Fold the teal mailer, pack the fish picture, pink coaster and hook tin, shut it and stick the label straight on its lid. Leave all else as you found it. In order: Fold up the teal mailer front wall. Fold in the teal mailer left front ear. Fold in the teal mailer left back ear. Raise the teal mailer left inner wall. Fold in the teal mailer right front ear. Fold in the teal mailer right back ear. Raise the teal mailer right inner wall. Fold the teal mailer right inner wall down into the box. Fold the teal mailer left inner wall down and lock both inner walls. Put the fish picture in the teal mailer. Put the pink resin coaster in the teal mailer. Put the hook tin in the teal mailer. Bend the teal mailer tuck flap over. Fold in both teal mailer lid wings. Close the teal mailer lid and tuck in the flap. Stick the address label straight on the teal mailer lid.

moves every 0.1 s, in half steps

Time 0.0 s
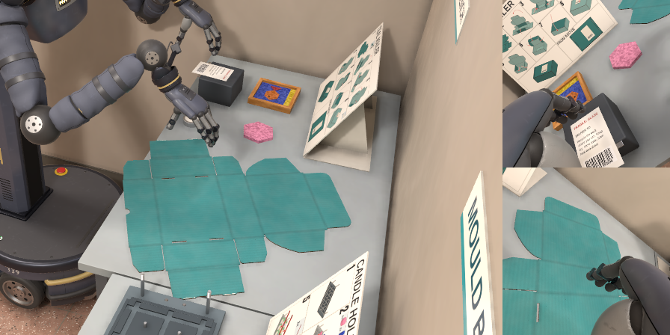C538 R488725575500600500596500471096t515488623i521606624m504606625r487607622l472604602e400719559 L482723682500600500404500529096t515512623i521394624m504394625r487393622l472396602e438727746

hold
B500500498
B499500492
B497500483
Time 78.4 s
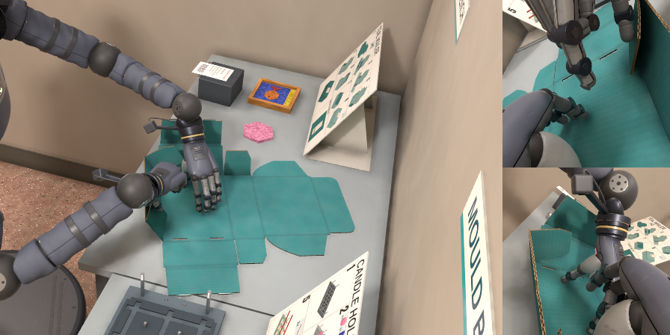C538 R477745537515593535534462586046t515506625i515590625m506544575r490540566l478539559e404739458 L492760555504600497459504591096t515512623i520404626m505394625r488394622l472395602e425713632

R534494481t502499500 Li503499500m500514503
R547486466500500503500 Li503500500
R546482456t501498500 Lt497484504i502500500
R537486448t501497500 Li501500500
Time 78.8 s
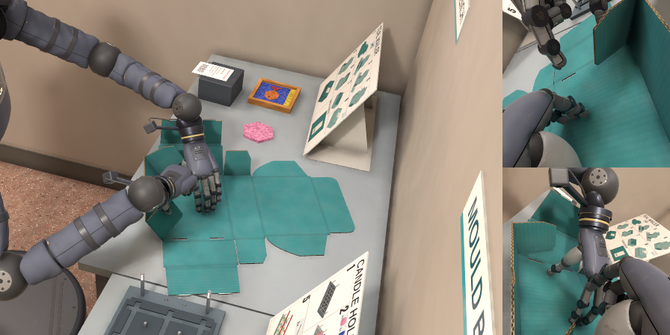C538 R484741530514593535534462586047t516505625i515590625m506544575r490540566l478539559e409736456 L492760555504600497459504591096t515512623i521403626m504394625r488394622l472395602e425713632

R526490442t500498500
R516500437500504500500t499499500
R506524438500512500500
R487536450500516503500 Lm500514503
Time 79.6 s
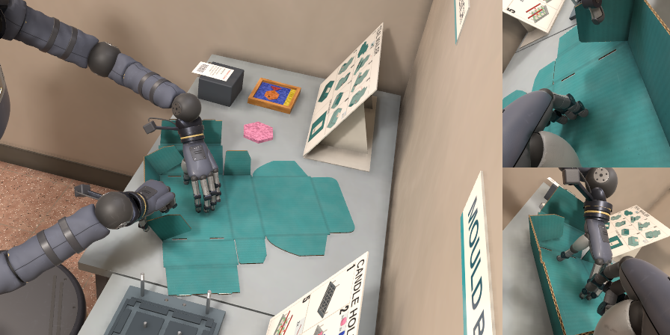C538 R472743521517593534541462583049t515503625i515590625m506544575r490540566l478539559e392735448 L492760555504600498459503591096t514512623i522402625m503394625r488394622l472395602e425713632

R516506558 Lt498485503i500501501
R539506543 Li499503501
R549506526
R546506513 Lt499485503i499504501
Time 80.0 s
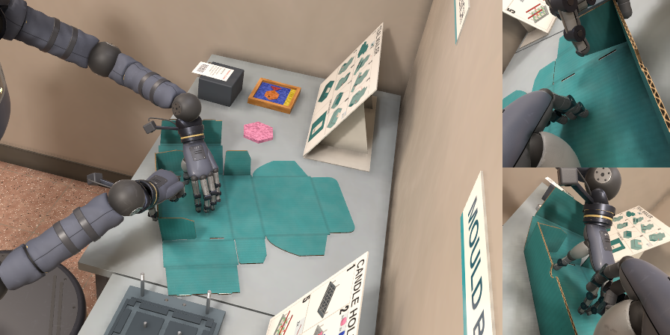C538 R478743529517593533541463583050t516502625i515590625m506544575r490540566l478539559e400737453 L492760555504600498459504591096t514512623i521402626m503394625r488394622l472395602e425713632

R531506505
R511506501
R493508498 L495562510i499504501
R486508496t499502500 Lm501512504
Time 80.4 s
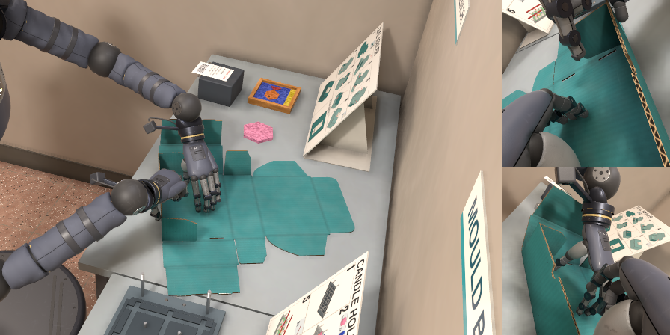C538 R477743529517593533541463583050t515502625i515590625m506544575r490540566l478539559e401737454 L492760555504600498459504591096t514512623i521403626m503394625r488394622l472395602e425713632

R495506497
Rt500501500 Li499503501
Lt500485504i499502500m502512503
hold
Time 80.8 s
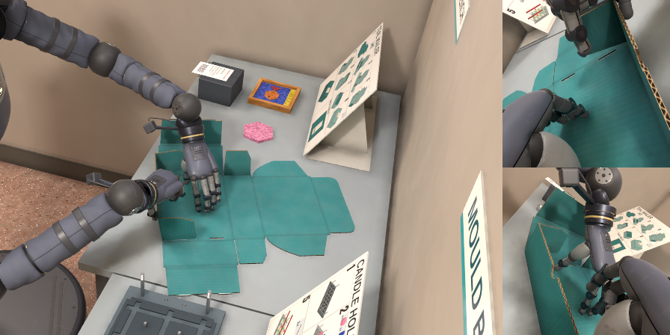C538 R476743529517593533541462583049t515503625i515590625m506544575r490540566l478539559e399738453 L492760555504600498459504591096t515512623i521403627m503394625r488394622l472395602e425713632

Li499500500
R506492492i500495493
R503462476 Li499500500m502511504
R511442458499498501500i500496492 Li499500499
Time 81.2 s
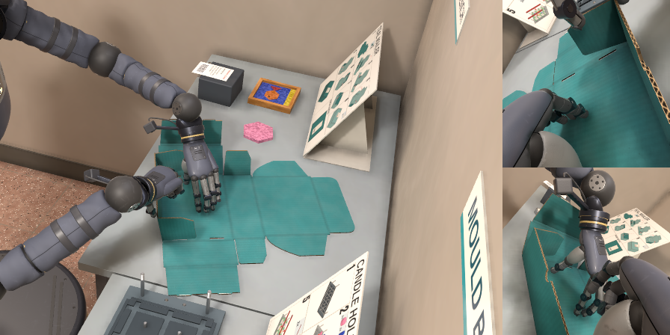C538 R476737526517593533541462583046t515503625i515585619m506544575r490540566l478539559e400736451 L492760555504600498459504591096t515511623i521403627m504394625r488394622l472395602e425713632

R534454445494496502500i500496493e535470477 Li499499499
R562480440490496506500t500508499i500495500m500500499r500500499 Li499498499
R584510441488496508500t500501498i500500499 Li499501500
R598528445487494509500t500503493i500500497 Lt500487503i500502501m502511503
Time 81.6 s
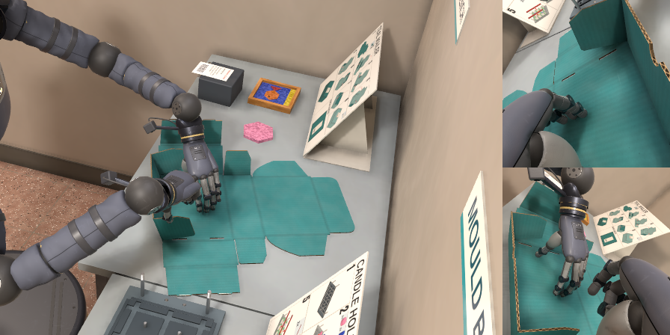C538 R488734513513595527539470587040t515507623i515581615m506544574r490540566l478539559e409729448 L492760556504600498459504591096t515511623i520402626m504394625r488394622l472395602e425713632

R605540452488494508500t500502492 Li500500501
R610542461488496505500t500504491 Li501498500
R610546480493496504500t500505494i500499499 Li501495498
R612548494496496501500t500511500i501490498m500500498r500500498l501500499 Li501494498
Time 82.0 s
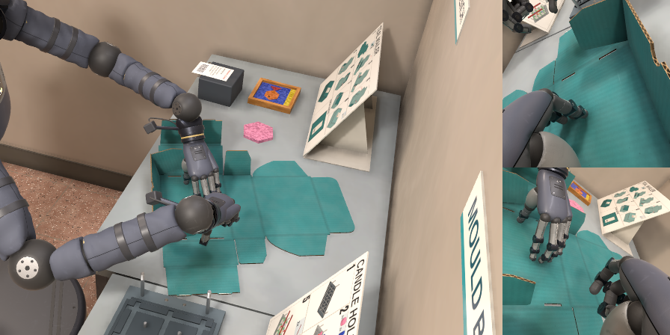C538 R509741507508597522537477590034t516513613i515580612m506544574r490540566l478539559e425724454 L492760556504600498459503591096t515512623i520402627m504394625r488394622l472395602e425713632

R613552501t500501498i500501500m500500501r500500501l501500500 Li501492497
R609554502m500500501r500500501 Li501491497m501511504
R596558503500498500500i499505501 Li501490496
R579562502 Lt499487503i501491496
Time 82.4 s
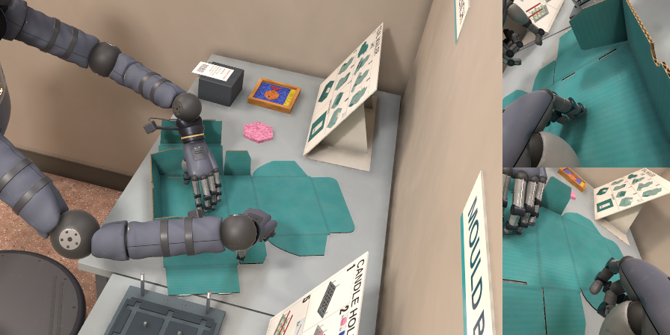C538 R529751507508597522535477591034t516513612i515581612m506544574r490540566l479539559e441716468 L492760556504600498459503591096t515512623i521396625m504394625r488394622l472395602e425713632

R548566503 Li501494498
R521568503 Li500498499
R510554502 Lm500510504
R508534503
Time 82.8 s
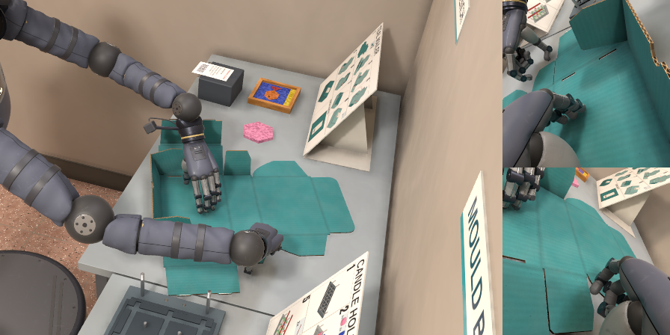C538 R532761508508597522535477591034t516513611i515581612m506544574r490540566l479539559e446713476 L492760555504600498459503591096t515512623i521394624m504394625r488394622l472395602e425713632

R507518507
R505514512 Lt499488503
R505512517
R503512519
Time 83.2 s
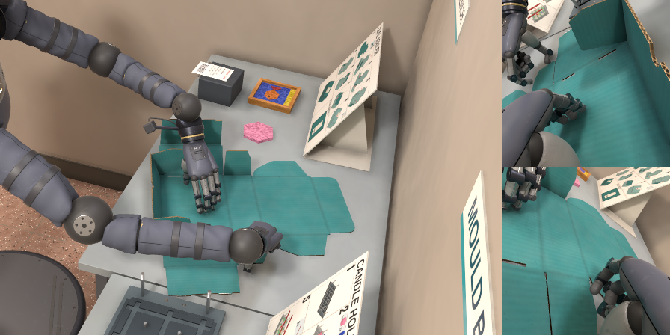C538 R532762510509597521535477591035t514512611i515581612m506544574r490540566l479539559e446714476 L492760555504600498459503591096t515512623i521394624m504394625r488394622l472395602e425713632

R503512519t500499500
R506510519
R507504517 L495562510t500488503
R506498513t504503499
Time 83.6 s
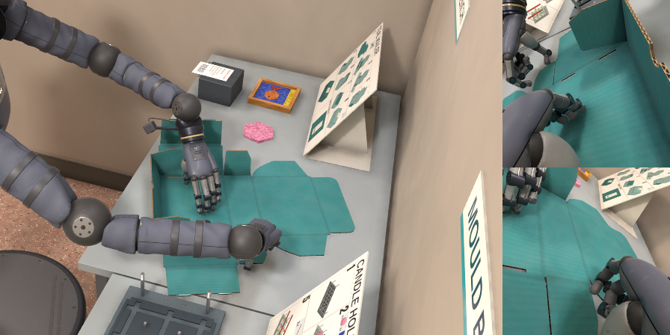C538 R531761511509598520535478591039t512508612i515581612m506544574r490540566l479539559e445715476 L492760555504600498459504591096t515512623i521394624m504394625r488394622l472395602e425713632

R508492512t505505498
R506484513 L494562511m501509504
R506470522501500501500t506506498
R504458529t506507497 Lm501508504
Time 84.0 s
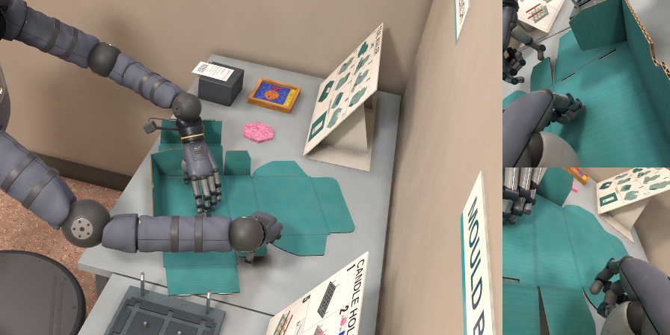C538 R531755512509598520535478591038t512509612i515581612m506544574r490540566l479539559e445715475 L492760555504600498459503591096t515512623i521394624m504394625r488394622l472395602e425713632

R503454540t507508497
R501462550
R500474557
R499488559t504503500
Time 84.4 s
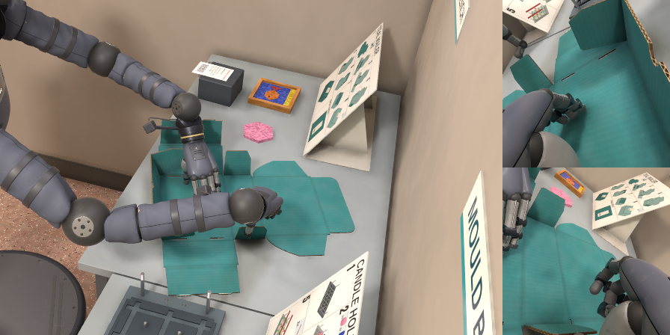C538 R530744521509598520534478591031t517516608i515581612m506544574r490540566l479539559e445714476 L492760556504600498459503591096t515511623i521394624m504393625r488394622l472395602e425713632

R500502557t503501501 L495562510
R498512555t501499502 L495562507
R498526555 Lt500490502
R498538555t499495503
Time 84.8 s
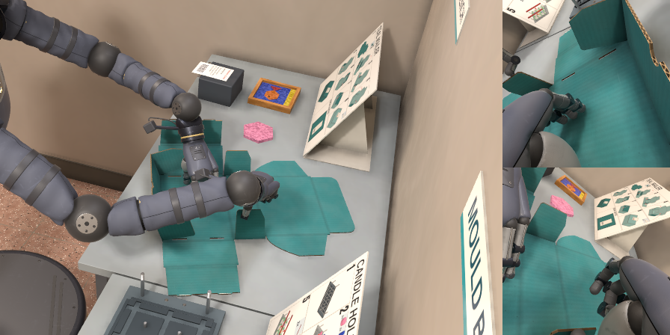C538 R528745534508598520535478591030t518517609i515581612m506544574r490540566l479539559e445716480 L492760556504600498459503591096t515511623i521394624m504393625r488394622l472395602e425713632

R499548549t498494504 L495562510t500490503
R502544547t498496502 Lt500490503
R502546541t498497501 Lm501509504
R504550534 L494562508
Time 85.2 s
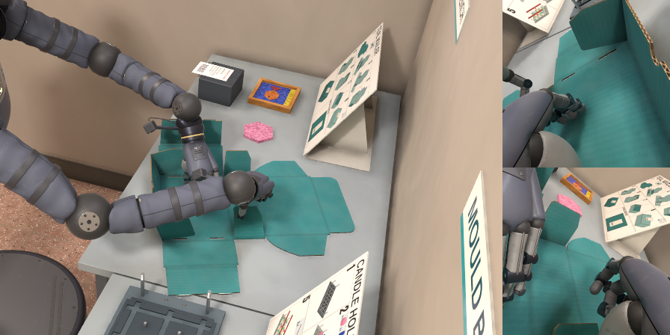C538 R526753543508597521535478591036t516512612i515581612m506544574r490540566l479539559e444720485 L492760556504600498459504591096t515511623i521394624m504393625r488394622l472395602e425713632

R504554526
R503550521
R505534512t499500500 Lt499491502
R507514502
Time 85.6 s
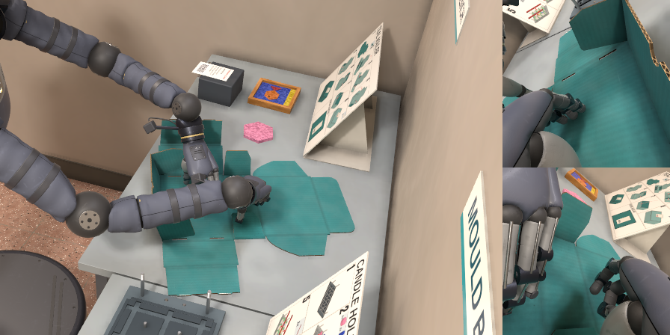C538 R526759546509597521535478591036t514511611i515581612m506544574r490540566l479539559e443722488 L492760556504600498459504591096t515512623i521394624m504394626r488394622l472395602e425713632

R509494492t500501500
R512470481 L495562510
R515454465 Lm501508503
R515460454
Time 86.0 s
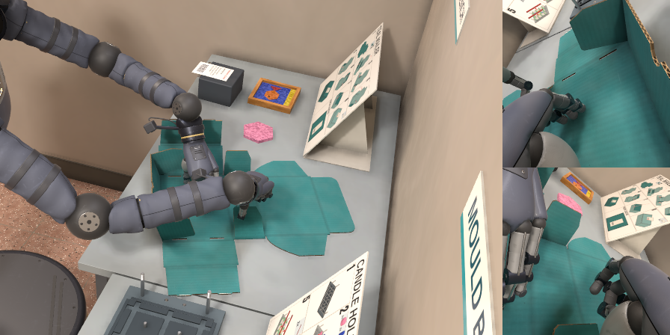C538 R527751541509597521535477591035t515512611i515581612m506544574r490540566l479539559e444720486 L492760556504600498459504591096t515512623i521394624m504394625r488394622l472395602e425713632

R516474446 L494562508m500508503
R516484443 Lt500491502
R517490444
R517488444
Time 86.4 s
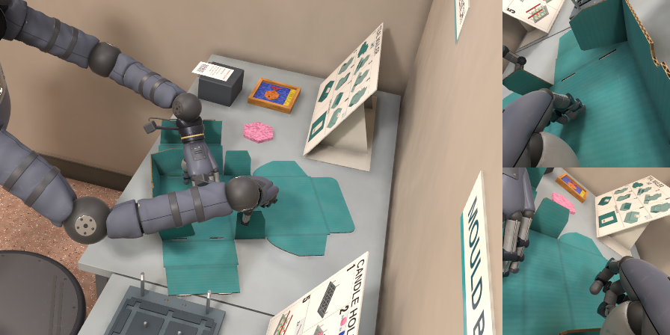C538 R528746530509597521535477591035t515512611i515581612m506544574r490540566l479539559e445717480 L492760555504600498459503591096t515513623i521394624m504394625r488394622l472395602e425713632

R517468447
R514450455
R511464474
hold
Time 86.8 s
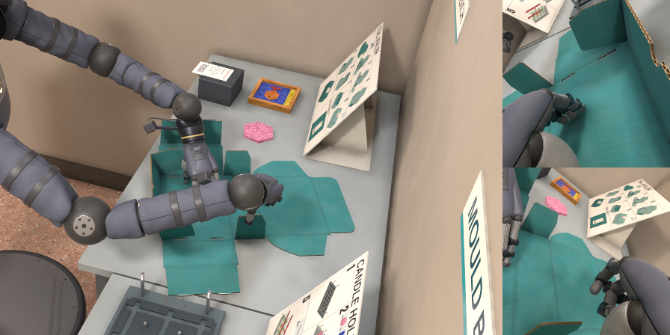C538 R529737522509597521535477591035t515512611i515581612m506544574r490540566l479539559e446713475 L492760555504600498459503591096t515513623i521394624m504394625r488394622l472395602e425713632

Lt499492502
Lt499493501m501507503
Lt499494501
hold
Lt499495501
R507512499 Lm500507504
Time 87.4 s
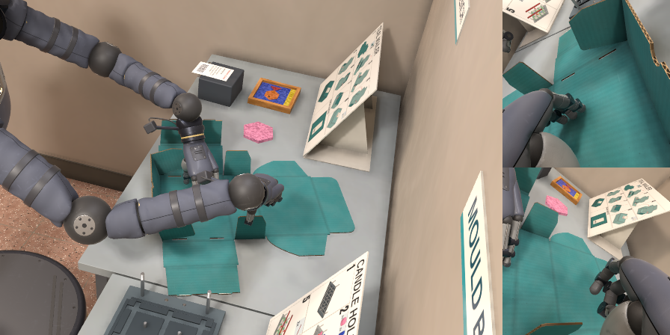C538 R529737522509597521535477591035t515512611i515581612m506544574r490540566l479539559e446713475 L492760555504600498459503591096t515512622i521394624m504394625r488394622l472395602e425713632

hold
hold
R510508499
hold
Lm501506504
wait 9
Lm500506503
hold
hold
hold
hold
hold
hold
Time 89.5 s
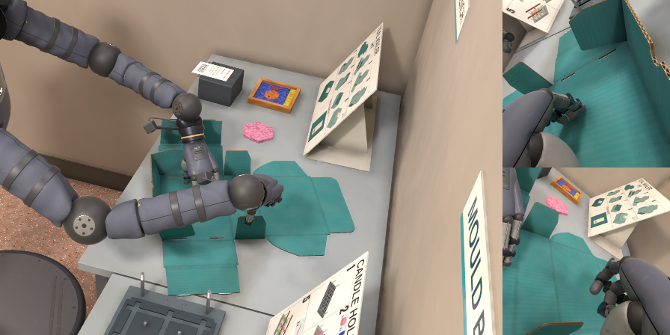C538 R529738522509597521535477591035t515512611i515581612m506544574r490540566l479539559e446713475 L492760556504600498459503591096t515512623i521394624m504394625r488394622l472395602e425713632

R501516456
R492524413
R490528389
R491528393
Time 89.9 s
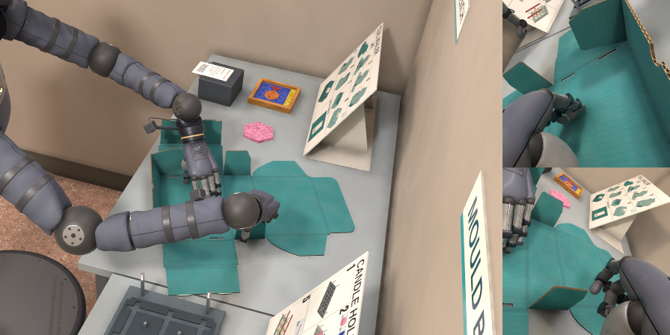C538 R527740508509597521535477591035t515512611i515581612m506544574r490540566l479539559e442714468 L492760556504600498459503591096t515512623i521394624m504394625r488394622l472395602e425713632

R494538403
R499554415
R507568430
R512578444 Lm501505504
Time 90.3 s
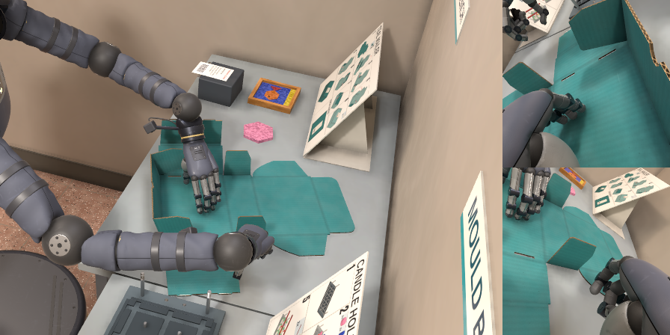C538 R525749490509597521535477591035t515512611i515581612m506544574r490540566l479539559e439714462 L492760556504600498459503591096t515512623i521394624m504394625r488394622l472395602e425713632

R512576465
R509566484
R509548498
R508530503
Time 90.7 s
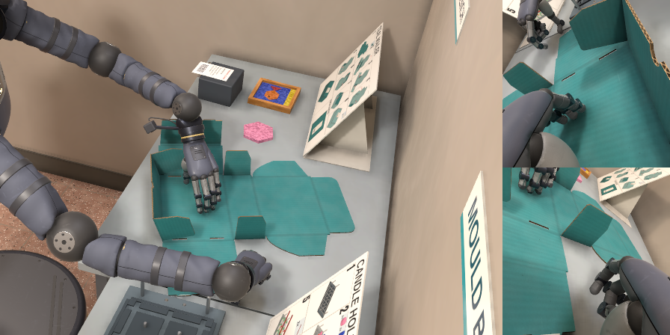C538 R525761485508597521535477591035t515512611i515581612m506544574r490540566l479539559e441714464 L492760556504600498459503591096t515512623i521394624m504394625r488394622l472395602e425713632

R508518506
R505514512
R503514516t501500500
R503514519 Lm500505503
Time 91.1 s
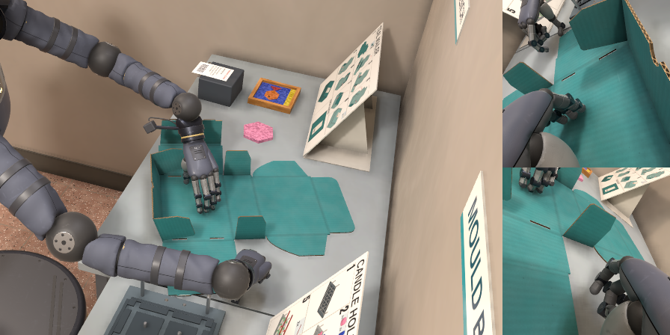C538 R525762487509597521535478591034t514513611i515581612m506544574r490540566l479539559e440715465 L492760556504600498459503591096t515512623i521394624m504393626r488394622l472395602e425713632

R505512517
R504512520
R506506519t503501500
R508500515t504502500 L495562510
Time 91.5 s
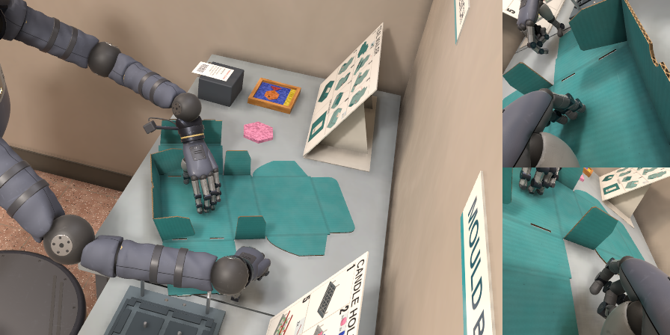C538 R525762489509598520535478591037t511510612i515581612m506544574r490540566l479539559e439716465 L492760555504600498459503591096t515512623i521394624m504394625r488394622l472395602e425713632

R508492512t506503499e496498493 Lt500495501
R506482513t506504499
R506470519t507505498 Lm501505503
R504462529t507506498
